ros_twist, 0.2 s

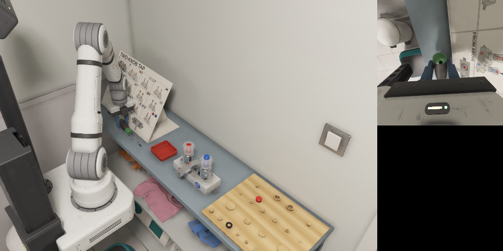R 383 306 898, 0 1 -100, 99 -11 0, 32. Base. Camera -249 -807 1873, 54 57 -62, 74 -68 2

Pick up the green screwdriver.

twist: {linear: {x: 0.036, y: -0.204, z: 0.087}, angular: {x: 0.06, y: -0.01, z: -1.13}}
gripper: {position: 0.000}
cmd_vel: {linear: {x: 0.000, y: 0.000}, angular: {z: 0.00}}
